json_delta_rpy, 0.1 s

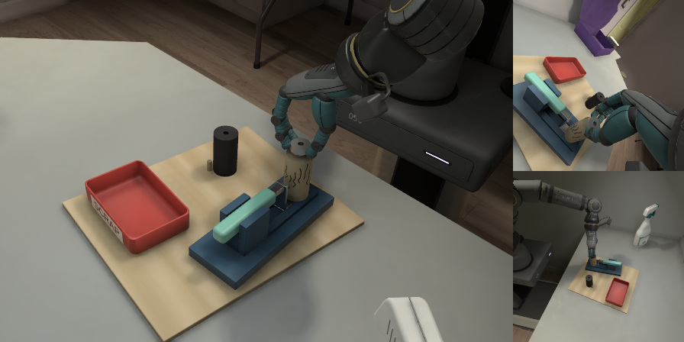R 479 42 871, 0 0 -100, 6 -100 0, 17, tips 14 25 104, 20 55 105, 5 55 105. Camera 918 315 1259, -61 -46 -65, -64 76 6

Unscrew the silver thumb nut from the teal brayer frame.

{"arm": {"rotation": {"roll": 0.0, "pitch": 0.0, "yaw": 11.9}, "grip": 0.02, "thumb": {"thumb_x": 0.4, "thumb_y": 1.0, "thumb_z": -0.3}, "index": {"index_x": 0.7, "index_y": -2.1, "index_z": -0.1}}}
